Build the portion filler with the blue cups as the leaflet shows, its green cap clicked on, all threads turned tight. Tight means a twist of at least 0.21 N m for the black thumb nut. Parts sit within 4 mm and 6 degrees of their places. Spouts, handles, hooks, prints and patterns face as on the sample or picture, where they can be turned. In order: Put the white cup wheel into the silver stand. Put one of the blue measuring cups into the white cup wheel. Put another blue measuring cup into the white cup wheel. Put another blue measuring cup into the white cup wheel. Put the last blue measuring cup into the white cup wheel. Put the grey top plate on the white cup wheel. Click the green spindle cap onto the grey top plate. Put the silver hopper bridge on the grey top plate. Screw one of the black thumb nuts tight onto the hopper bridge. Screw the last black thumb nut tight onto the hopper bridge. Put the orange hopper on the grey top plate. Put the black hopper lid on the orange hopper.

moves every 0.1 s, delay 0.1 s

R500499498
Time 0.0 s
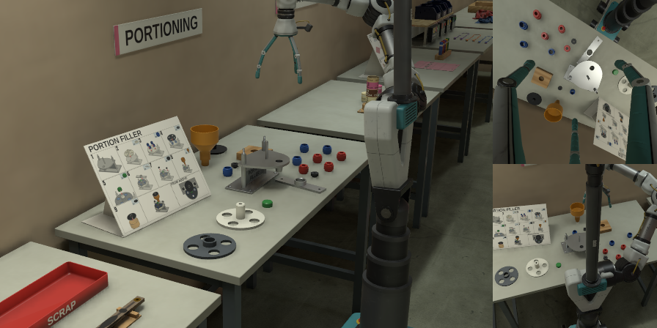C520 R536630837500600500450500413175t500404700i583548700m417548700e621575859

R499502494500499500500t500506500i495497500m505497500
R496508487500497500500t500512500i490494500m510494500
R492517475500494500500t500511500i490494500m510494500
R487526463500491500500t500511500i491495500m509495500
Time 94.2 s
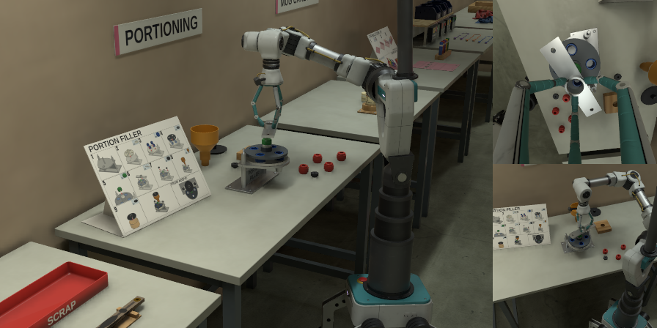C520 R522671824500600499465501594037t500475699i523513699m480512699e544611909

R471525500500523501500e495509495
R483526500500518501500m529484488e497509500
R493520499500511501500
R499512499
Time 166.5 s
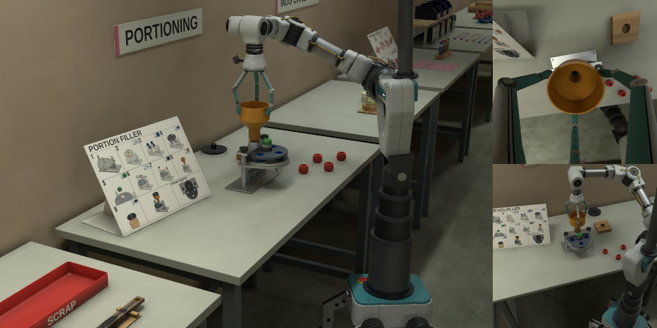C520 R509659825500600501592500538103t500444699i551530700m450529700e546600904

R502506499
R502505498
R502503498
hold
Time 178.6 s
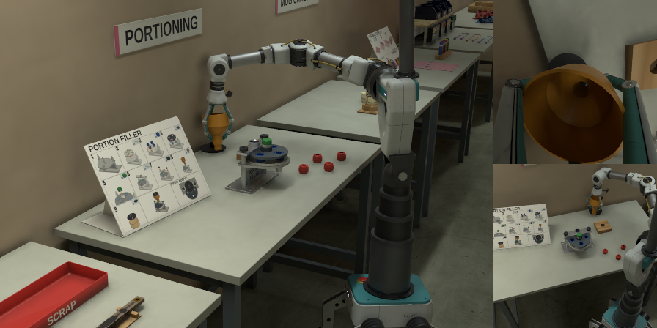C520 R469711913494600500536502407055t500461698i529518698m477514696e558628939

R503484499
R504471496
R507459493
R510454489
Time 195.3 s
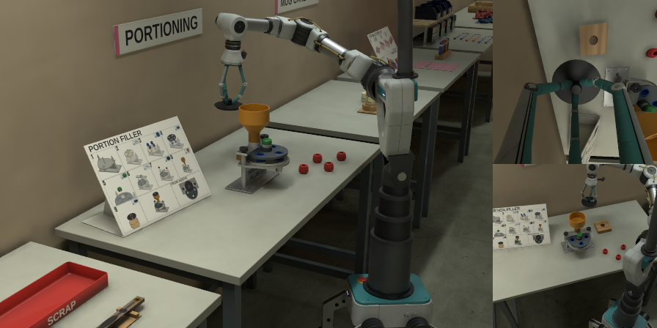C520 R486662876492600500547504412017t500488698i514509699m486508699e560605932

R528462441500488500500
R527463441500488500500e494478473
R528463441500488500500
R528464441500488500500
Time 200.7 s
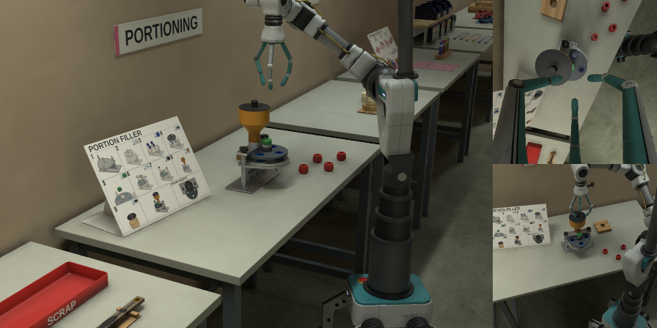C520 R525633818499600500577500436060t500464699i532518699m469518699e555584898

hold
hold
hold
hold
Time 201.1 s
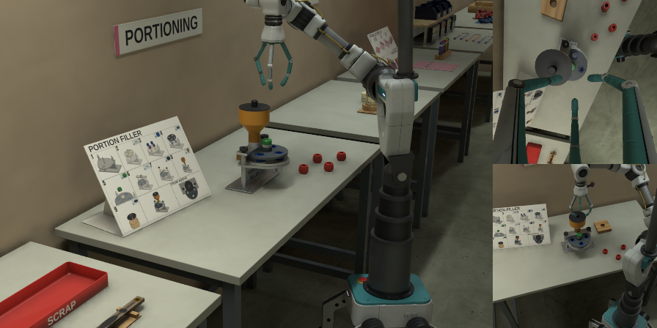C520 R525633818500600500577500436060t500464699i532518699m469518699e554584898

hold
hold
hold
hold
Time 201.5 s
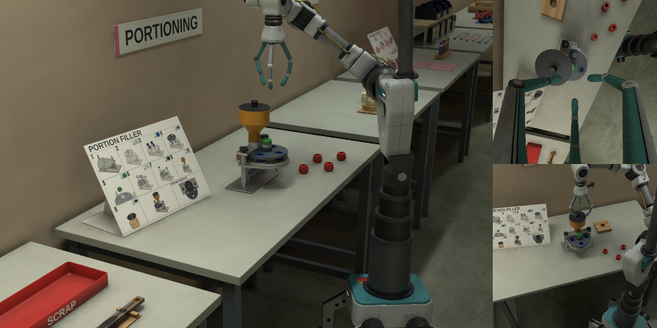C520 R525633818500600500577500436060t500464699i532518699m469518699e554584898

done
